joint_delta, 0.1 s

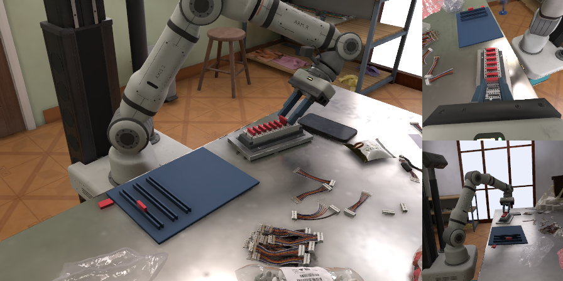R joints -44 25 88 -22 107 -29, 417 234 810, -20 -68 -70, -96 28 0, 27. Torso joints 158. Camera 871 -530 1271, -58 62 -52, 72 69 1

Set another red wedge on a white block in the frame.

R500502502500496501515
